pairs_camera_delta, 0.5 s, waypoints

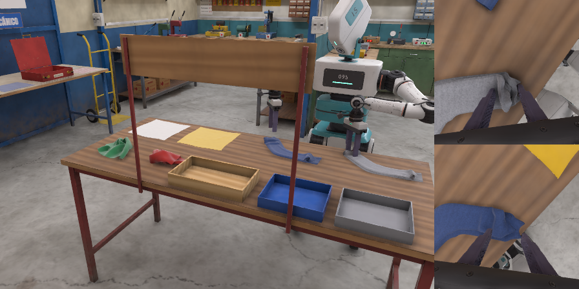R 308 -93 1889, 0 94 34, -10 -33 94, 67. L 680 38 1723, 2 94 34, -23 -33 92, 51. Base. Camera 1523, 0 -92 -39

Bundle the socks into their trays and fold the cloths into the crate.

L: position x=+3 y=+4 z=-11 rotation rx=+0.0 ry=-0.1 rz=+0.0 grip=-20 | base forward=+0 left=+0 turn_left=+0.0
